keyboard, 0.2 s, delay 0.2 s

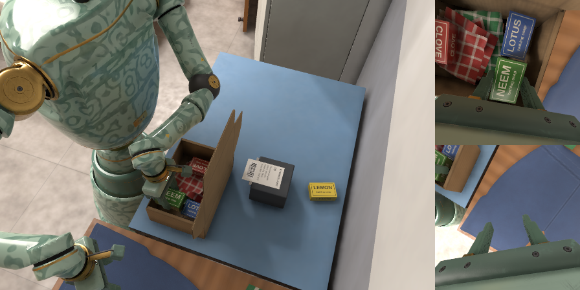R -239 862 237, 23 97 11, 41 0 -91, 57. L -133 981 490, 19 98 -7, -35 0 -94, 50. Base. Camera 1063, 0 83 56, 100 0 0

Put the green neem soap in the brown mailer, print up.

L> f10 w1 x3
